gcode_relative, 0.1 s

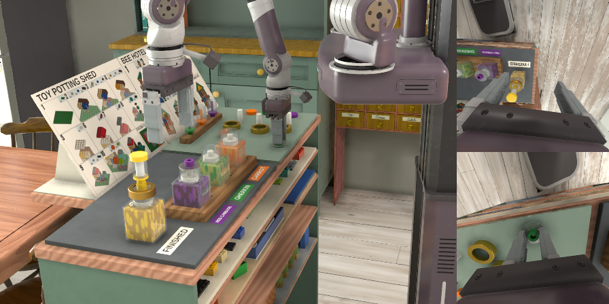R 270 -271 896, -1 0 -100, 21 98 0, 28. L 414 393 1154, 1 0 -100, 34 94 0, 94. Base. Camera 120 1490 1534, 16 -92 -36, -99 -15 -4

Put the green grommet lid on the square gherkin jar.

T1 G91 G1 X0.0 Y0.1 Z0.5 A0.0 B0.0 C0.0 S12.3
